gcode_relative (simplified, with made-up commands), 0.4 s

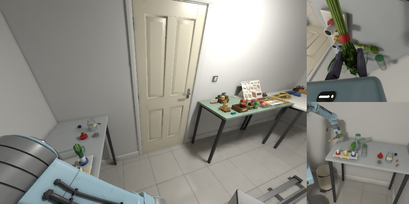R 530 205 1022, 10 -28 -95, 31 92 -24, 34. Base. Camera -10 107 1541, 49 -76 -43, -84 -54 0

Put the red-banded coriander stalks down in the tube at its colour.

G91 G1 X-34.1 Y-31.0 Z13.1 A2.2 B-10.8 C-23.2 S34.1
